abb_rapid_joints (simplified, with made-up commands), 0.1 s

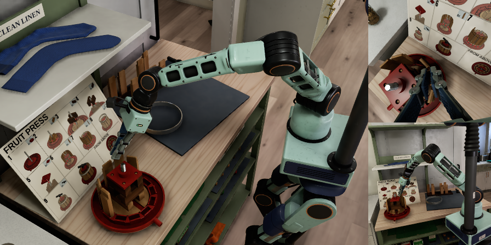R joints -63 40 -51 91 56 43 133, 603 325 176, 38 28 -88, 59 -80 0, 7. Torso joints 386. Base. Camera 155 1094 1108, 21 -70 -68, -96 -28 0
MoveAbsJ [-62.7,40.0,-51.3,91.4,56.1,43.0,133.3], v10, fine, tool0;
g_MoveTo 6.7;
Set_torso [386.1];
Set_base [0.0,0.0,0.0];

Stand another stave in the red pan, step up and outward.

MoveAbsJ [-62.5,40.2,-50.9,91.6,56.5,42.5,133.0], v30, fine, tool0;
g_MoveTo 0.0;
Set_base [-0.1,0.2,0.0];
